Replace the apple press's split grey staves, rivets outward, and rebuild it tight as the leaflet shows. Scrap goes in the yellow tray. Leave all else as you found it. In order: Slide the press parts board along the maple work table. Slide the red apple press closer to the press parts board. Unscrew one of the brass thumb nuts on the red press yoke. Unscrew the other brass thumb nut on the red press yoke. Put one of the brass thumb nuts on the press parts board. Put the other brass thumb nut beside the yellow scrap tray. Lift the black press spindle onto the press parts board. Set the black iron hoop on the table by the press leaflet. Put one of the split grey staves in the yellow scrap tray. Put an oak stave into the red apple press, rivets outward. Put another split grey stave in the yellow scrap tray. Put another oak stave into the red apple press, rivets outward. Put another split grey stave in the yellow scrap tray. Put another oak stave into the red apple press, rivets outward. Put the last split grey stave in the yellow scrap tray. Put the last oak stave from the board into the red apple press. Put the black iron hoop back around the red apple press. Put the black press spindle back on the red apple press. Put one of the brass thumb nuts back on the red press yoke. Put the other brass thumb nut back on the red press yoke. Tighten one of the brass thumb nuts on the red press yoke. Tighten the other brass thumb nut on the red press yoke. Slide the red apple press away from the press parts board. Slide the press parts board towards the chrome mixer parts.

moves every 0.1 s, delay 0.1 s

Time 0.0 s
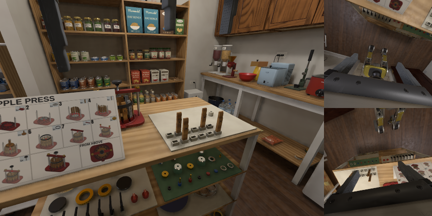C524 R512490318500600500410500457110e564470282 L451503288500600500590500543110e417470228 E475523

hold
R500497500 L500497500
R500491500e500491500 L500491500e500491500
R500483500e500482500 L500483500e500482500
R500476500e499478500 L500476500e501478500
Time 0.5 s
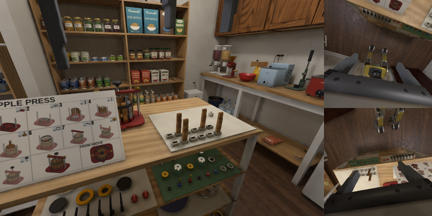C524 R512490318500600500410500457110e564471281 L451503288500600500590500543110e417471228 E475523

R500475500e497478499 L500475500e501479501
R500477500e498479499 L500477500e501480501
R500480500e500480500 L500480500e500480500
R500483500e502481501 L500483500e499480500
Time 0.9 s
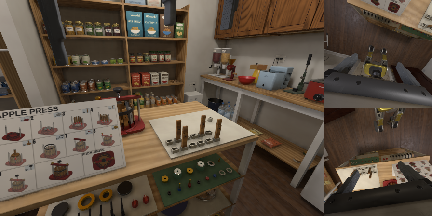C524 R512488318500600500410500457110e563469281 L451501288500600500590500543110e417470229 E475523

R500489500e504483501 L500489500e498482499
hold
hold
hold
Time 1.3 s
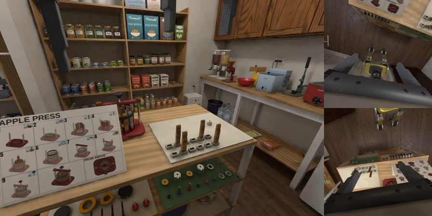C523 R512490318500600500410500457110e564470282 L451503288500600500590500543110e417470228 E475523

hold
hold
E506502
E527508
E558518
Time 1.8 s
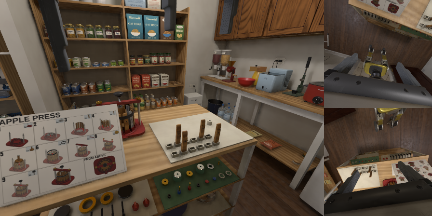C524 R513490318500600500409500458110e564469281 L451503288500600500591500542110e417470229 E475523

E592528
E618537
E632541
E631541
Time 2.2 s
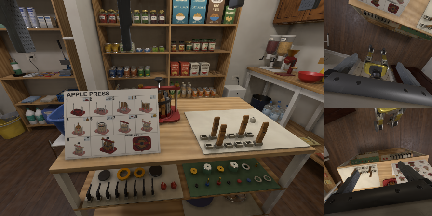C528 R536488311500600500401500483110e576468262 L469501298500600500598500517110e420468250 E490528

E616535
E587526
E551516
hold
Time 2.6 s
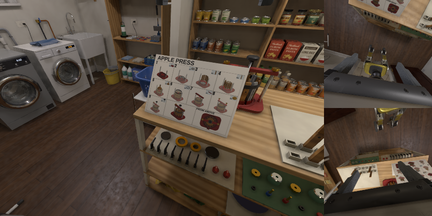C539 R575484276500600500409500541110e581464213 L513497303500600500591500459110e445464290 E524539

hold
hold
hold
hold
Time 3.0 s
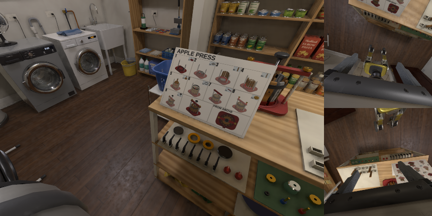C540 R579484270500600500412500548110e580463206 L519497302500600500588500452110e450464294 E529540

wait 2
B501500496
B502500489
B503500482
B505500475
B506500468
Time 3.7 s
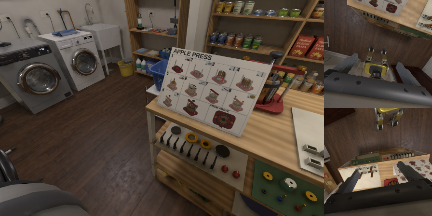C540 R579484270500600500412500548110e580463206 L519497302500600500588500452110e450464294 E529540

R501500500 L501500500 B507500461
B508499455
B510499450
B511500445
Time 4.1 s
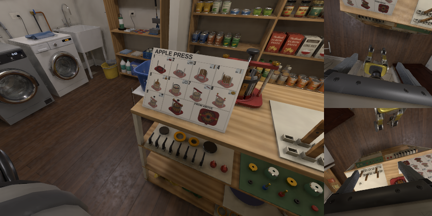C540 R579484270500600500412500548110e580463206 L519497302500600500588500452110e450464294 E529540

R500500500 B512500439
L500500500 B512499434
B513499430
B514499427
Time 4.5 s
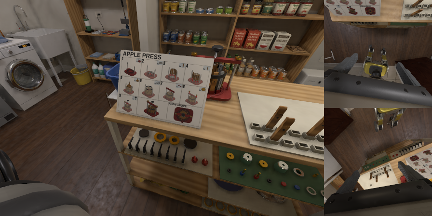C540 R579484269500600500412500548110e580463204 L519497302500600500588500452110e453464296 E529540

B514499423
R500500500 B515499421
B515499419
B516499418
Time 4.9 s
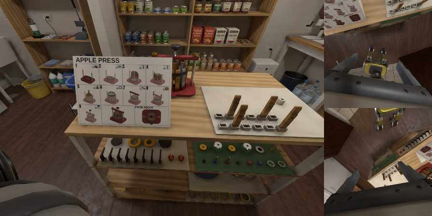C540 R579484269500600500412500548110e580463204 L519497301500600500588500452110e453464296 E529540

B516499417
B515499417
B515498418
B515498419
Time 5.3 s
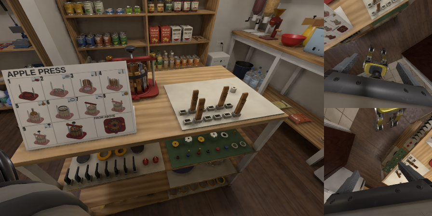C540 R579484269500600500412500548110e580463206 L519497301500600500588500452110e450464294 E529540

B515499421
B515499423
B514499426
B513499430
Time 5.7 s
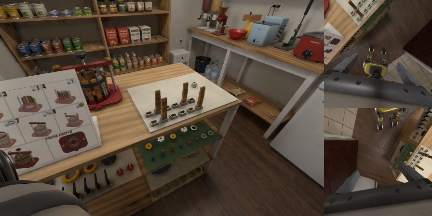C540 R579484269500600500412500548110e580463206 L519497301500600500588500452110e451464294 E529540

B512500435
B511500439
B511499443
B510499449
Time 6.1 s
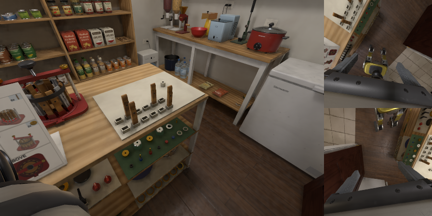C540 R579484269500600500412500548110e580463206 L519497301500600500588500452110e450464294 E529540

B508500455
B507500461
R498500500 L498500500 B506500468
B505500475
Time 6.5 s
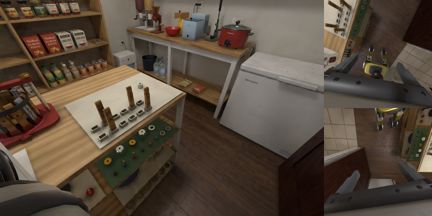C540 R579484269500600500412500548110e580463206 L519497301500600500588500452110e450464294 E529540

R500500501 B504500482
B502500489
L499500500 B501500495
hold
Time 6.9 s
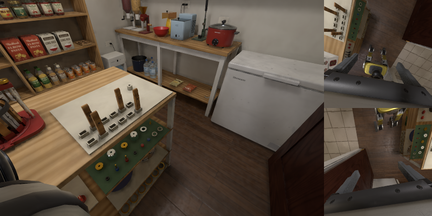C540 R579484270500600500412500548110e580463206 L519497302500600500588500452110e450464294 E529540

hold
hold
hold
hold
B507500499
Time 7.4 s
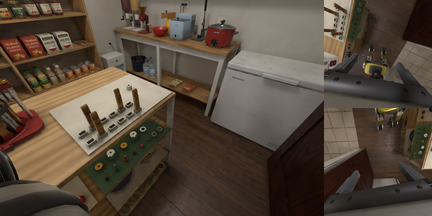C540 R579484270500600500412500548110e580463206 L519497302500600500588500452110e450464294 E529540

B519500497
B532500494
B543500492
B552499491
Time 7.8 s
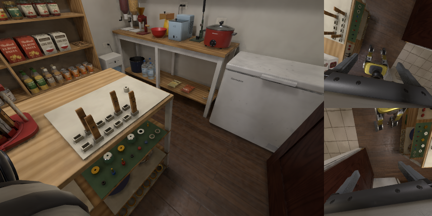C540 R579483269500600500412500548110e580463207 L519497302500600500588500452110e450464295 E529540

B558499490
B561499489
B561500489
B559500489
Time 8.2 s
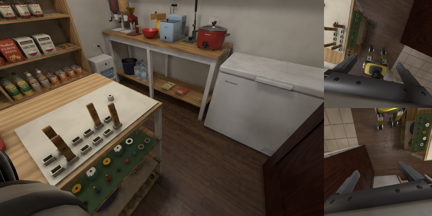C540 R579484269500600500412500548110e582463209 L519497302500600500588500452110e452464298 E529540

B553500490
B545499492
B535499494
B523500496
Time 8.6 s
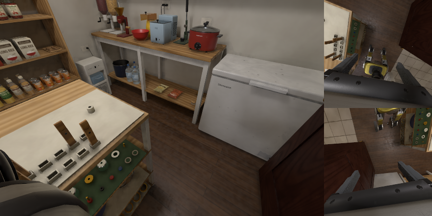C540 R579484270500600500412500548110e580463206 L519497302500600500588500452110e450464294 E529540

B511500498
B505500499
B509500500
B518500500
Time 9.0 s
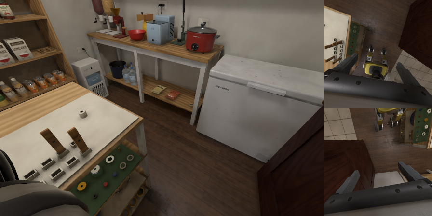C540 R579484270500600500412500548110e580463206 L519497302500600500588500452110e450464294 E529540

B528500500
B536500500
B543500500
B549500500
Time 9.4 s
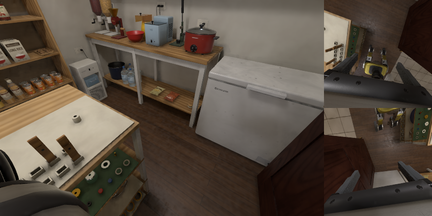C540 R579484269500600500412500548110e580463206 L519497302500600500588500452110e450464294 E529540

B555500500
B560500500
B564500500
B566500500
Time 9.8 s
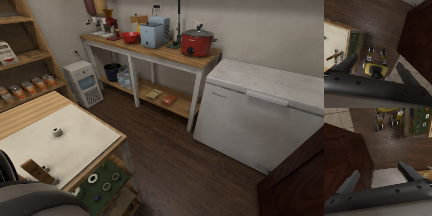C540 R579484269500600500412500548110e580463206 L519497302500600500588500452110e450464294 E529540

B568500500
B569500499
B569500499
B568500500
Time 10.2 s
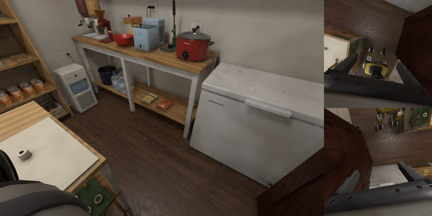C540 R579484269500600500412500548110e580463206 L519497302500600500588500452110e450464294 E529540

B566500500
B562500500
B558500500
B553500500
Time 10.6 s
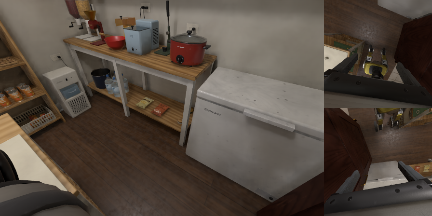C540 R579484270500600500412500548110e580463206 L519497302500600500588500452110e450464294 E529540

B547500500
B540500500
B533500500
B525500500
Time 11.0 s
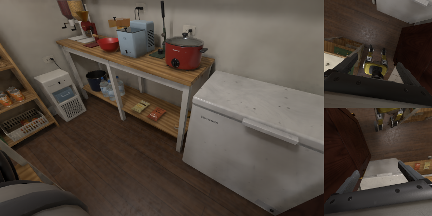C540 R579484270500600500412500548110e580463206 L519497302500600500588500452110e450464294 E529540

B516500500
B508500500
B503500502
B504500507
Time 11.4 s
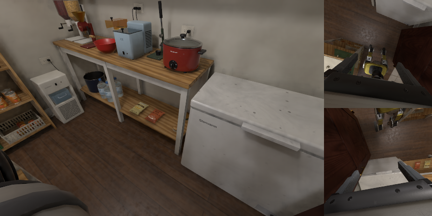C540 R579484270500600500412500548110e580463206 L519497302500600500588500452110e450464294 E529540

B509500514
B514500521
B518501528
R500500501 B522501535
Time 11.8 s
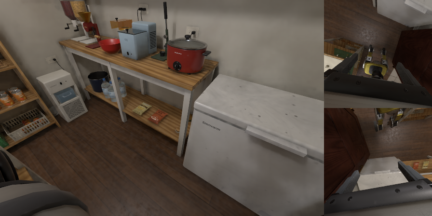C540 R579484269500600500412500548110e580463206 L519497302500600500588500452110e450464294 E529540

R499500501 B526501542
B530501547
B534501553
L499500501 B537502558
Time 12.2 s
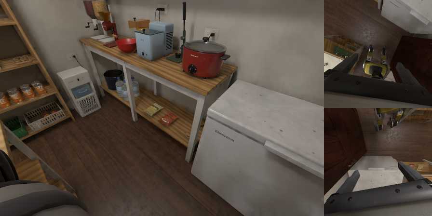C540 R579484270500600500412500548110e580463207 L519497302500600500588500452110e450464294 E529540

B539503563
B541503568
R499500501 B544503572
B547503575
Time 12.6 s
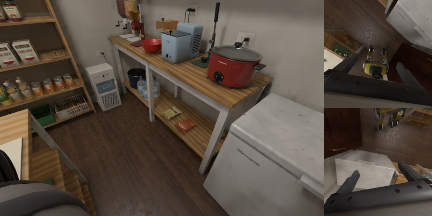C540 R579484270500600500412500548110e580463206 L518497302500600500588500452110e450464294 E529540

B548503577
B549503580
B551504581
B552504582
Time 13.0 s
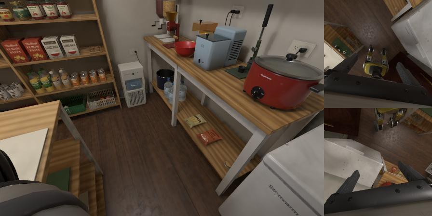C540 R579484270500600500412500548110e580463207 L518497302500600500588500452110e450464294 E529540

B551504583
B551504583
B551504582
B550504580
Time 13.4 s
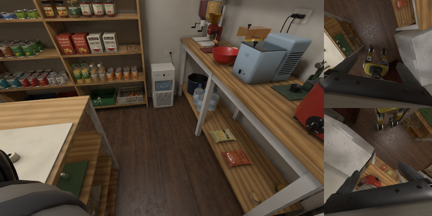C540 R579484270500600500412500548110e580463207 L518497302500600500588500452110e450464294 E529540

B548504578
B547503576
B545503573
B542503569
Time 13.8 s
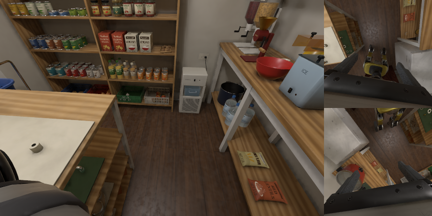C540 R579484270500600500412500548110e581463211 L518497302500600500588500452110e449464295 E529540

B540502564
B537502559
B534502554
B530501549
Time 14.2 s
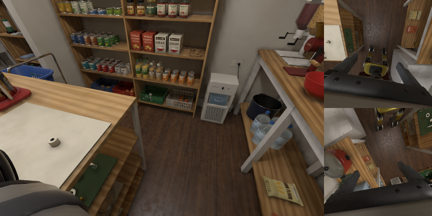C540 R579484270500600500412500548110e580463206 L518497302500600500588500452110e450464294 E529540

B526501543
L500500499 B523501537
L500500499 B519500530
R500499499 B514500523
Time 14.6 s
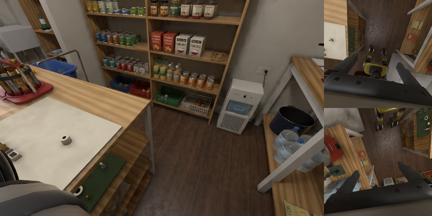C540 R579484270500600500412500548110e580463209 L518497302500600500588500452110e449464295 E529540

B510500516
B506500509
R500500499 L500500499 B503500503
B505500500
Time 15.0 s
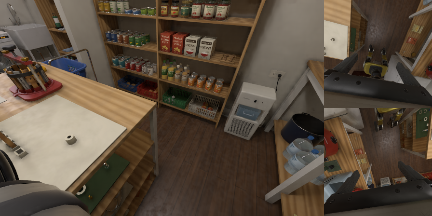C540 R579483270500600500412500548110e580463206 L518497302500600500588500452110e450464294 E529540

B511500500
B519500500
B526500500
B533500500
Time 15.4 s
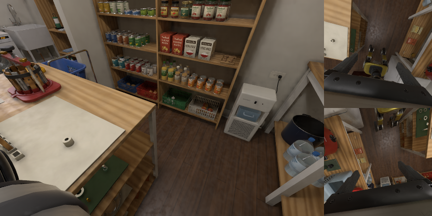C540 R579483269500600500412500548110e580463207 L519497301500600500588500452110e450464295 E529540

L501500501 B539500501
B544500501
B549500500
B554500500
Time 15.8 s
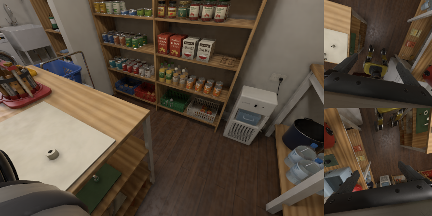C540 R579484270500600500412500548110e580463206 L519497302500600500588500452110e450464294 E529540

B558500500
B562500500
B565500500
B568500500
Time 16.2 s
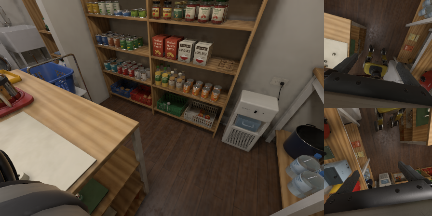C540 R579484270500600500412500548110e580463206 L519497302500600500588500452110e450464294 E529540

B569500501
B570500501
B571500500
B571500500
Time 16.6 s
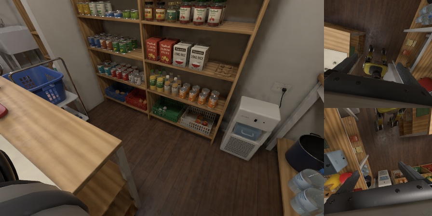C540 R579484270500600500412500548110e580463206 L519497302500600500588500452110e450464294 E529540

B570500500
B569500500
B566500500
B563500501
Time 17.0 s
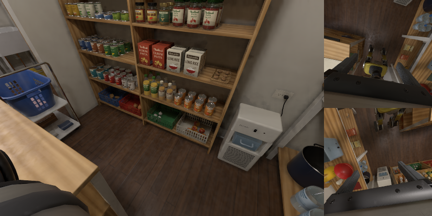C540 R579484270500600500412500548110e580463206 L519497302500600500588500452110e450464294 E529540

B560500501
B556500500
B551500500
B546500500
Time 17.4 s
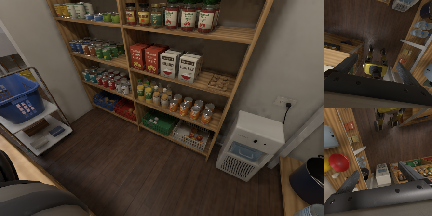C540 R579484270500600500412500548110e580463206 L519497302500600500588500452110e450464294 E529540

B541500500
B535500500
B528500500
B522500500
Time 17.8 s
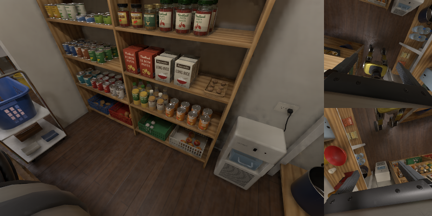C540 R579484270500600500412500548110e580463206 L519497302500600500588500452110e450464294 E529540

B515500500
B508500500
B503500501
B503500506
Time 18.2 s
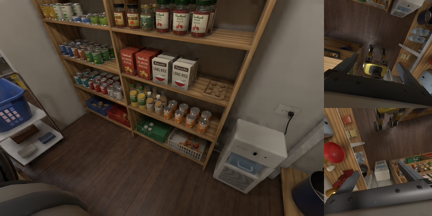C540 R579484270500600500412500548110e580463206 L519497302500600500588500452110e450464294 E529540

B507500512
B513500519
B517501526
B521501532
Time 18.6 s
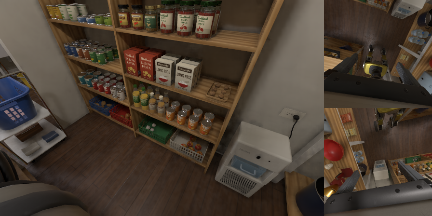C540 R579483269500600500412500548110e581463208 L519497302500600500588500452110e450464295 E529540

R499500501 B525501538
L499500500 B529501544
B532501550
B535501556
